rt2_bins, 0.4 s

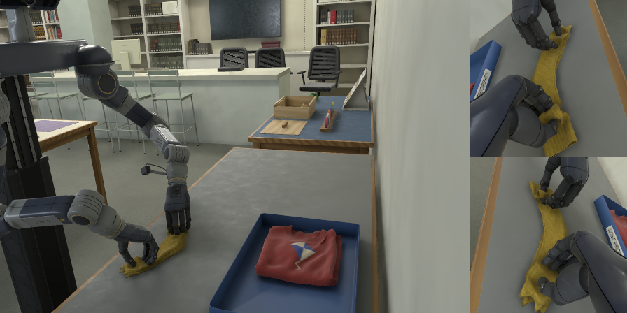R 357 -92 18, -1 -1 -100, 47 88 -2, 19, tips 15 35 123, 21 70 125, 4 69 125, -12 66 121, -28 68 109. L 373 95 17, -1 0 -100, -37 93 1, 12, tips 16 -37 122, 21 -62 124, 4 -67 124, -13 -63 122, -28 -65 109. Base. Camera 912 -809 599, -32 89 -32, 95 32 -5

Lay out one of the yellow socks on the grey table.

0 128 128 128 128 128 128 191 128 125 129 128 129 128 128 127 129 128 127 128 128 127 128 128 128 128 128 128 128 203 128 130 129 128 127 128 128 128 128 128 129 128 128 129 128 128 128 128
